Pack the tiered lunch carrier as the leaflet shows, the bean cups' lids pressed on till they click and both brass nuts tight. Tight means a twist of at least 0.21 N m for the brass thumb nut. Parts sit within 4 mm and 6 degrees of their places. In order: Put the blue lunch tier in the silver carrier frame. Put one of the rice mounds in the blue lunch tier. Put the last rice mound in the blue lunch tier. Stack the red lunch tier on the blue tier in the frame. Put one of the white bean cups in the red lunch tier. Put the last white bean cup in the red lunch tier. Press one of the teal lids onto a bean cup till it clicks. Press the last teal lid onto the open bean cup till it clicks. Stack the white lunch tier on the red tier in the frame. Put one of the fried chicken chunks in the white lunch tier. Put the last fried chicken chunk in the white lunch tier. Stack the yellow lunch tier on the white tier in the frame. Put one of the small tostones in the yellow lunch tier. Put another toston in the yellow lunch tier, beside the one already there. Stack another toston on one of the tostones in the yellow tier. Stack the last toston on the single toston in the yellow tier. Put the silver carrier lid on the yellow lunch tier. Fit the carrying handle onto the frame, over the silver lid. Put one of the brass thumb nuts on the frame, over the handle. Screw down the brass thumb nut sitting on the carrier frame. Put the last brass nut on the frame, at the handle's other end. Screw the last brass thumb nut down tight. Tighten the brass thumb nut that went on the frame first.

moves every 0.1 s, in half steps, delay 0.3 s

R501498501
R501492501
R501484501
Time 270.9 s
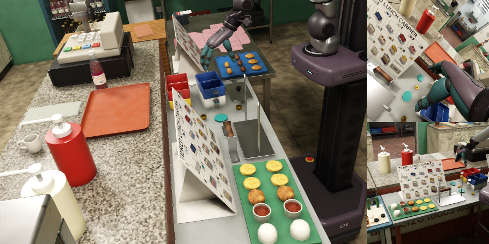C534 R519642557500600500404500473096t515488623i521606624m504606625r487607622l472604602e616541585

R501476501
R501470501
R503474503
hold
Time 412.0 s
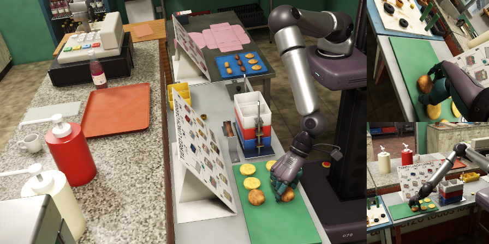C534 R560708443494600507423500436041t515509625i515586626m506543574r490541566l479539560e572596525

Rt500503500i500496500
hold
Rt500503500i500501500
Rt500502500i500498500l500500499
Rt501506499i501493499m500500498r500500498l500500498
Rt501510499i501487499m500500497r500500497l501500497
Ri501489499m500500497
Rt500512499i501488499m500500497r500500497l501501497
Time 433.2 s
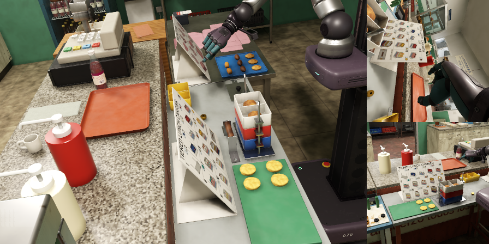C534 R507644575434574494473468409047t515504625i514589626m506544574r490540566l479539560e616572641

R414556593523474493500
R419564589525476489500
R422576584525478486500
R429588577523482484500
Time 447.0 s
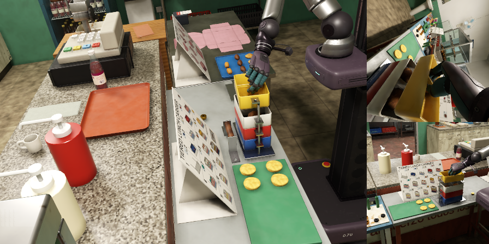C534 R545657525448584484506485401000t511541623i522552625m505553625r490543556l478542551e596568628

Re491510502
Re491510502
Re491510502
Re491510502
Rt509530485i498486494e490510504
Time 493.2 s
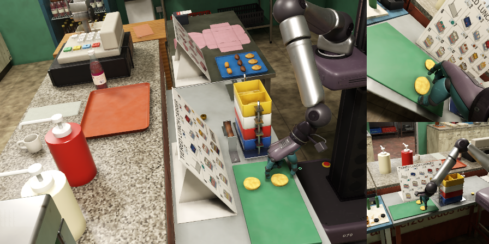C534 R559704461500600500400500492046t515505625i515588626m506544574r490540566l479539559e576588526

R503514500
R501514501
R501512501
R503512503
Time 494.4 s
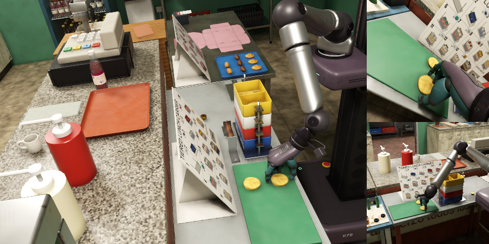C534 R558709460500600499400500492042t515508624i514586626m506544574r490540566l479539559e576592524

Rt500503500i500495500
Rt500503500i500495500
R501498504t500499500i501500500
Rt500503500i500496500
R501500501t501508499i501492499m500500497r500500497l500500498
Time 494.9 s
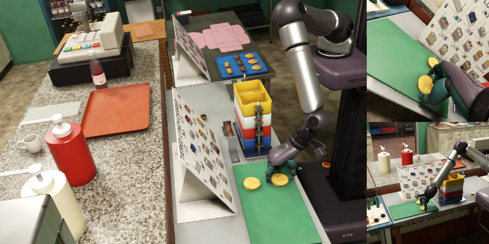C534 R559709460500600499400500491035t515512624i515582626m506544574r490540566l479539559e576591524

Rt501512499i501489499
Ri501490499m500500497r500500497l501500497
Rt501513499i501488499m500500497r500500497
Rm500500497l501500498
Rm500500497r500500497l500500498
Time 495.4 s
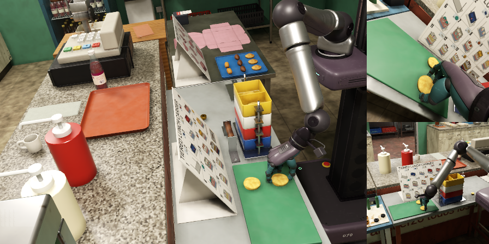C534 R558709461500600499400500492033t515514624i515580625m506544571r490540563l479540558e576591524

Rm500500497l500500498
R501496501m500500497r500501497l500500498
R501484501
R503464503m500500497r500501498l500501498
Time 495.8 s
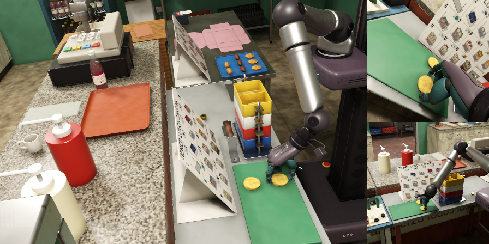C534 R559709461500600500400500491032t515515625i515580625m506544567r490540560l479540555e576591524

R501430504
R501402507
R501378510500498500500m500501499r500501499l500501499
R499368517500496500500
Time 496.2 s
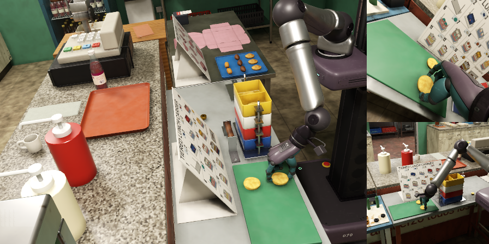C534 R559706461500600500400500491032t515515625i515580625m506544564r490541558l479540552e576590525

R496362522500494500500
R496362531500494500500r499501499
R494364541500490500500
R493370552500488500500
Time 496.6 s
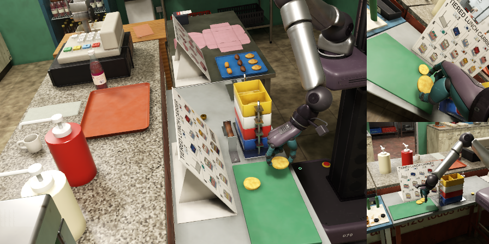C534 R558688462500600499400500490033t515515625i515580625m506545563r490542557l478541551e578578532

R489376566500484500500
R487384579500482500500
R484394593500480500500
R483408604500476500500
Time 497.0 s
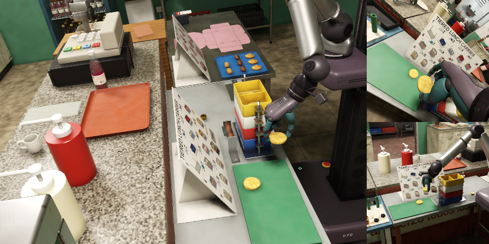C534 R557666468500600499401500485033t515515625i515580625m506545562r490542556l478542551e583564546

R480424615501474499500
R478438622501472499500
R479454624500472500500
R478468622501472501500e605466572
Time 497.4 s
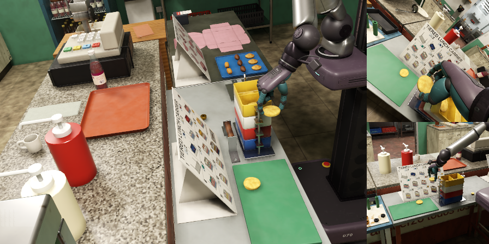C534 R554650483500600499404500473033t515515625i515580625m506545562r490542556l478542551e593552565

R480480615501472501500e592476557
R480488609500474500500
R480496607500476500500
R477508615500474500500e503518605
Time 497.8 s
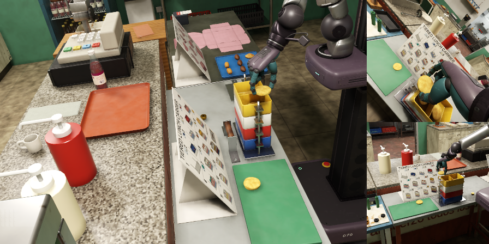C534 R550642502500600499409500459033t515515625i515580625m506545562r490542556l478542551e609544581

R476522623500472500500e468546650
R478540616500474500500e446564661
R481554598499478501500e449566632
R490558563e462544574
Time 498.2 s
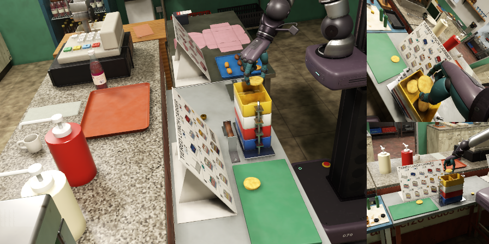C534 R547643519501600500416501446033t515515625i515580625m506545562r490542556l478542551e617543592

R495550534e476522527
R501532513e486506502
R501516504500498500500e493500495
R503504503e497498497
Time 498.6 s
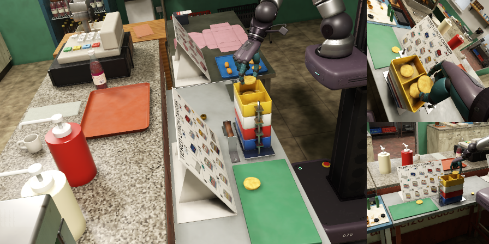C534 R544651534501600499423500437033t515515625i515580625m506545562r490542556l478542551e610552614

R503500503e500498497
hold
hold
R501500501
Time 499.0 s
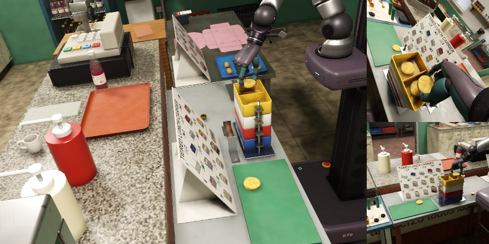C534 R544654535501600499423500436033t515515625i515580625m506545562r490542556l478542551e608553614

R503512500
R504528502
R504544502
R504554502
R503550503
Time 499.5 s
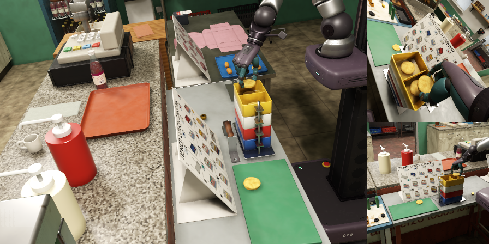C534 R544655535501600499423500436033t515515625i515580625m506545562r490542556l478542551e608553613

R504538502
R504522502
hold
hold
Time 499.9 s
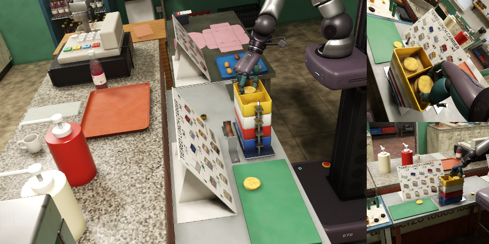C534 R544663535501600499423500436033t515515625i515580625m506545562r490542556l478542551e604551606

hold
hold
R501498501t500509499i500491499
R501496501t500503500i500497500
Rt500499500i500501500
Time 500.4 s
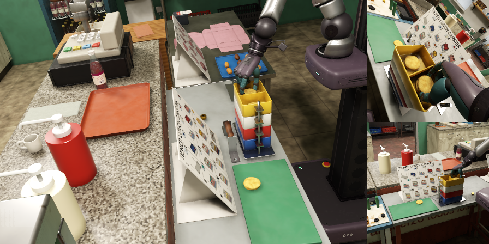C534 R544665535501600499423500436033t515515625i515580625m506545562r490542556l478542551e604550602

R501492501t500497500i500503500
R501482501t500497500i500503500
R503464500
R502436493501502501500t500498500i500501500m500499504r500500503l500499501
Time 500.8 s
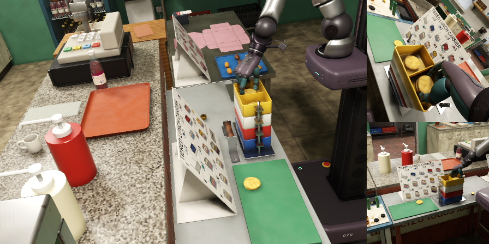C534 R544665535501600499423500436035t515513625i515581625m506545562r490542556l478542551e604550603

R500410482500504500500m500499506r500499504l501498505e536506546
R497398455500510500500m500500506r501497504l500499504e532492506
R493402426500518500500m500500506r500499505l500499503
R491424395500524500500m500500506r500499505l500500502
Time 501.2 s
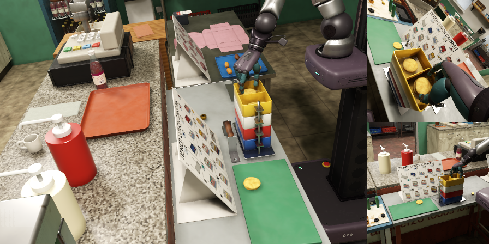C534 R544658535500600500423500436038t515511625i515584625m506544565r490542558l478541552e606551608

R490446375500528500500t500495500i500505500e471478399
R487472369500530500500l501500502e444494402
R486488370501530501500r500500502
R484506372500530503500i500501500l500500502
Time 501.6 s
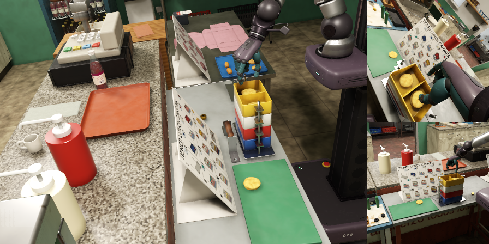C534 R543644523501600500417500444039t515510625i515584625m506544573r490540564l478540556e610549605

R486516368500530503500l500500502
R487532366500530503500
R489546368500530503500
R488564376500528503500
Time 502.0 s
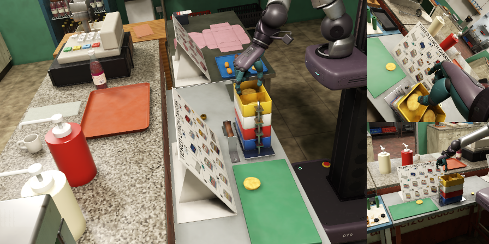C534 R540642502501600500409501459046t515505625i515588625m506544574r490540566l478540559e599549589

R491580385500528503500
R493596399500524503500
R493608412501522501500
R494620427500518500500
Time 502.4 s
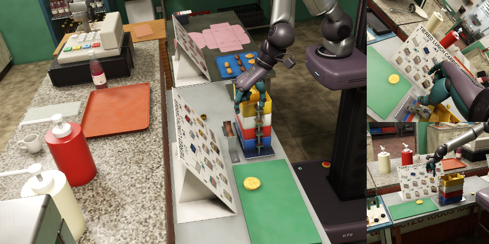C534 R537650480500600500403500474046t515505625i515588625m506544574r490540566l478539560e585557570

R495628440500514500500
R497634455499510501500
R499636466500508503500
R501632477
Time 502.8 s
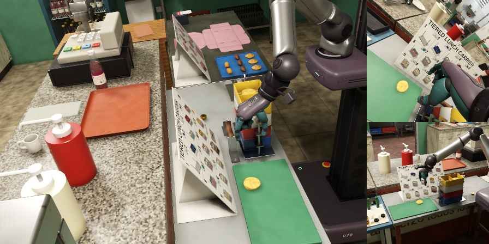C534 R536668466501600501401501486046t515505625i515588625m506544574r490540566l478539560e575570551

R501624486499504501500
R502604493
R502582496
R501552501
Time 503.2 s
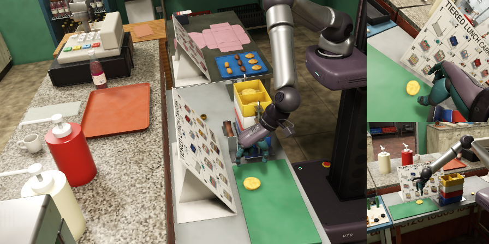C534 R535690460500600501400500491046t515505625i515588625m506544574r490540566l478539560e570584538

hold
hold
R503502503
hold
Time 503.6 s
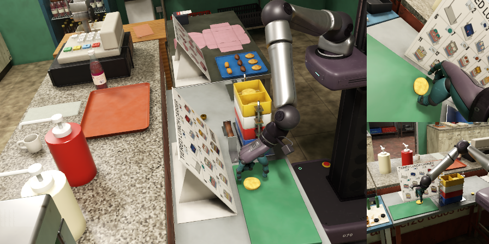C534 R535702459500600500400500491046t515505625i515588625m506544574r490540566l478539560e568593532

hold
R501500501
R501504501
R501508504
R501512504
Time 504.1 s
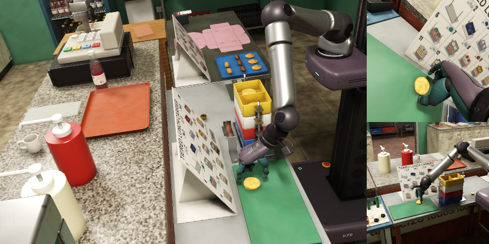C534 R535703459500600500400500491046t515505625i515588625m506544574r490540566l478539560e568594532

R503512503
R501512501
R501512501
R501514501
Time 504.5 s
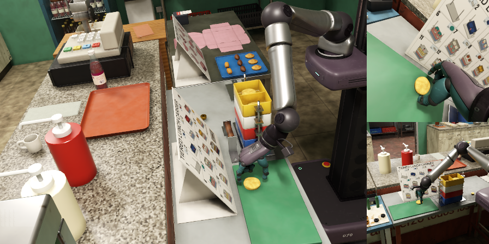C534 R535705459500600500400500491046t515505625i515588625m506544574r490540566l478539560e568595532

R501514501
R501514501
R501514501
R501512501
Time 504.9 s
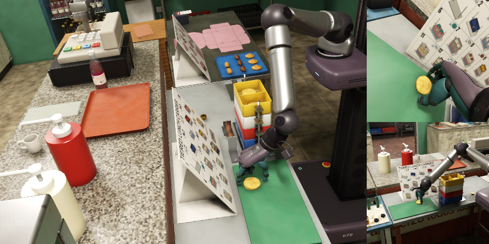C534 R535707459500600500400500491046t515505625i515588625m506544574r490540566l478539560e568596531

R501512501t500503500i500496500
R501498501i500495500
hold
R503498503t500504500i500495500
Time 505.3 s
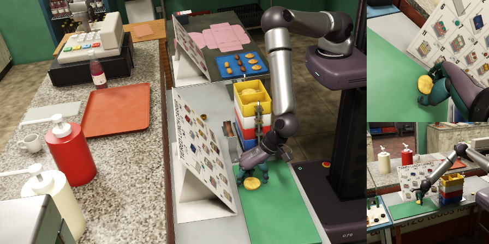C534 R535709459500600500400500492046t515505625i515588625m506544574r490540566l478539560e568598530

Rt500503500i501495500
Rt500503500i501495500
Rt500503500i500495500
Rt500503500i500495500
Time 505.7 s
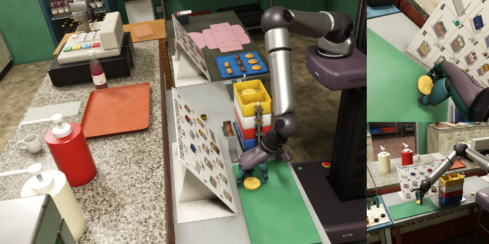C534 R535709459500600500400500491042t515507625i514585625m506544574r490540566l478539560e568598530

Rt500504500i500495500
R501498504i500499500
Rt500502500i500497500r500500499
R501498501t500506499i501492499m500500498r500501498l501500498
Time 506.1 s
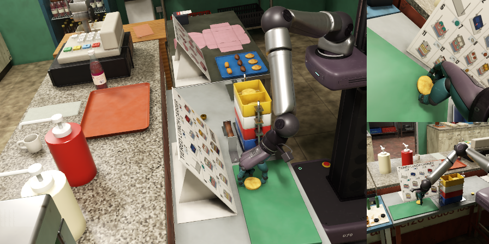C534 R535709459500600500400500491037t515510625i515580625m506544574r490540566l478539560e568598530

Rt500511499i501488499m500500497r500500497
Rm500500497r500500497l501500497
Rt500513499i501487498m500500497r500500497
Rt501513499m500500497r500500497l501500498
Rm500500497r500500497l500500498
Rm500500497r500500497l500500498
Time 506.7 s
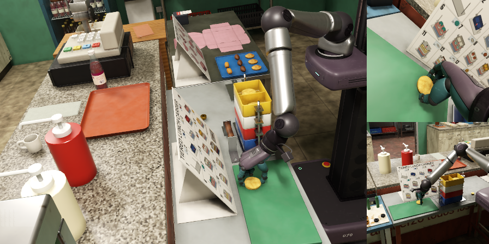C534 R535709459500600500400500491034t515512624i515578625m506544571r490540563l479540557e568598530

R501490501
R501476501m500500497r500501497l500501498
R503446503
R503412506m500500497l500501498
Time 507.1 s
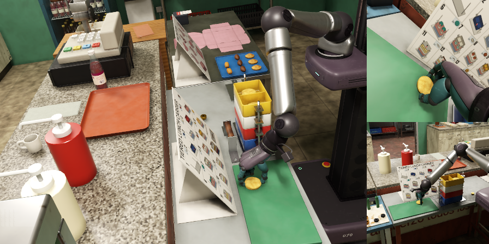C534 R535709459500600500400500491034t515512624i515577625m506544567r490540560l479540554e568598530

R502382509500498500500
R504364513m500501498r500501499l500501498
R505356520500494500500
R507354529500492500500
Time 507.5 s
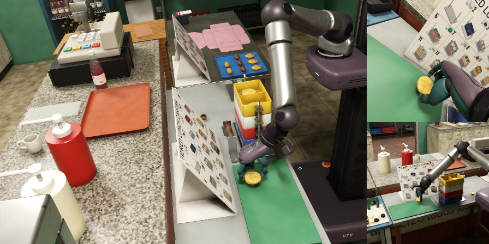C534 R535700459500600500400500491034t515512624i515577625m506544564r490541557l478541552e568594532

R509354540500488500500r499501499
R513358550500486500500
R515364565500482500500
R519374577501478499500
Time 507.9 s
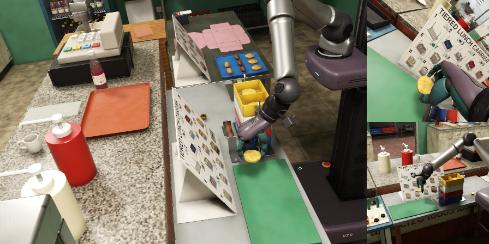C534 R535678462500600500401499488034t515512624i515577625m506545562r490542556l478542551e572579541

R519386593501474499500
R524402607501470499500
R526420622500466500500
R528438633500464500500
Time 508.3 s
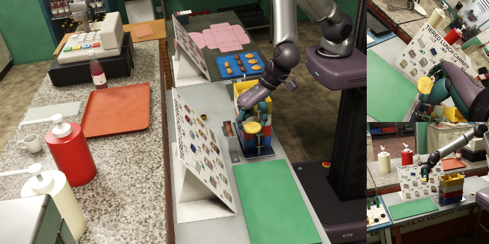C534 R537656473500600500402500478034t515512624i515577625m506545562r490542556l478542551e578565556

R530458638500462500500
R531478639500462500500e606458609
R526508625500464500500e589472581
R522546602500472500500e551486551
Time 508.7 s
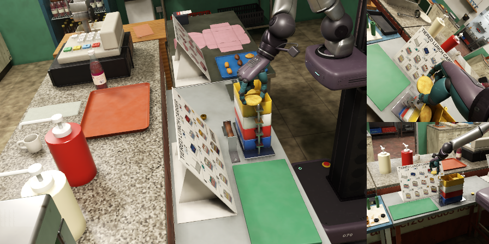C534 R541643492500600500408500461034t515512624i515577625m506545562r490542556l478542551e591552577

R515566570500480500500e514498522
R509568540e492504500
R506550519e488504489
R504528507e491502490
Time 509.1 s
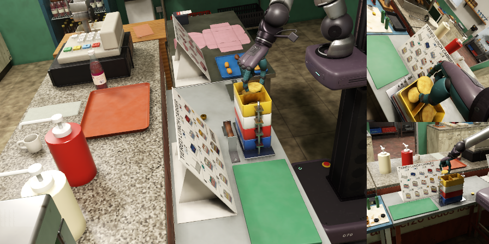C534 R545646511499600500417499444034t515512624i515577625m506545562r490542556l478542551e606546591

Re495500494
hold
hold
hold
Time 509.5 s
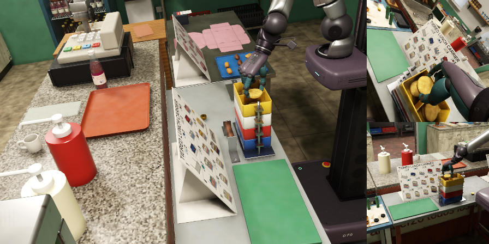C534 R546654514499600500419500441034t515512624i515577625m506545562r490542556l478542551e605547591

R503512503
R501528501
R500544503
R500554503e475506460
R501550501e478506463
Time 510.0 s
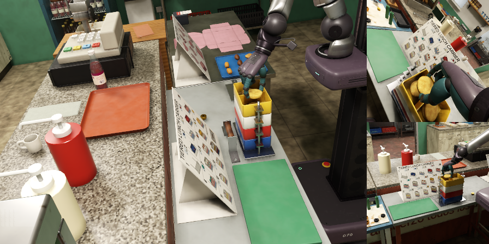C534 R546654514499600500419500442034t515512624i515577625m506545562r490542556l478542551e604547591

R504540502e482506471
R504522502500500500500e487504482
R503510503e495502491
hold
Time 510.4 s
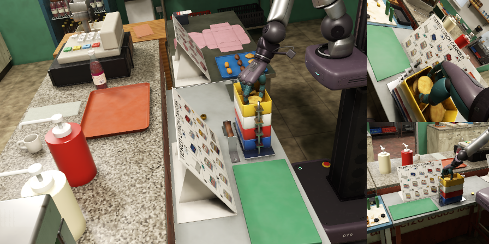C534 R545662514500600500419500441034t515512624i515577625m506545562r490542556l478542551e600548585

hold
hold
R501496501t500510499i501491499r500501500
Rt500503500i500497500r500501500
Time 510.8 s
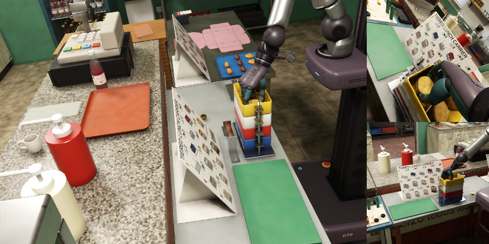C534 R546665514500600500419500441034t515512624i515577625m506545562r490542556l478542551e599548583

R501494501t500499500i500501500r500499500
R503492503t500497500i500503500r500499500
R503482503t500497500i500503500
R503466503
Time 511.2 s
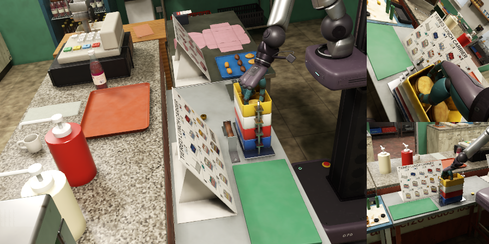C534 R546665514500600500419500441035t515511624i515578625m506545562r490543556l478542551e599548583

R503438506499500501500t500501500i500503500m500499505r500500503l500499503
R502416511497498503500m500498507r500499503
R503416530493498507500m500499508r500499507l501498506
R503432548488496511500m500500506l501499503e577484552
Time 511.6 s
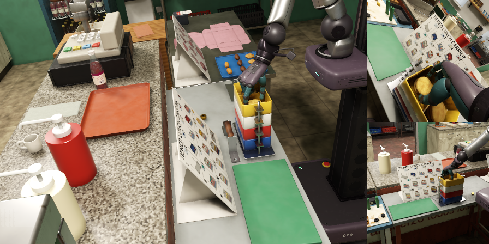C534 R546662514500600500419500442040t515508624i515581625m506545562r490542556l478542551e601548584

R503450560484496512500m500500505e572490556
R502462571482496513500m500500503r500500502l500500502e564500569
R501476585479496516500r500500502
R502486601476494519500r500500502
